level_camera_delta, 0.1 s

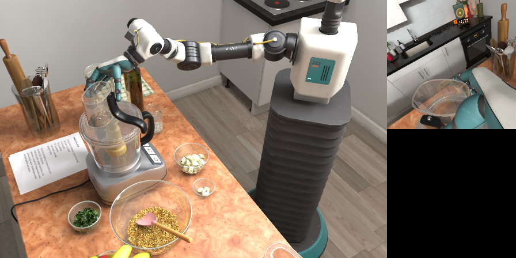R -279 710 927, -22 61 -76, -95 5 31, 90, tips 12 -8 124, 22 95 127, 6 100 127, -12 100 123, -28 96 107. Camera 1094, 0 68 74, 100 0 0

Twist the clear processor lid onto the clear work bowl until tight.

R510476521500500501496t500500500i499492501m500500500r500500500l500501499
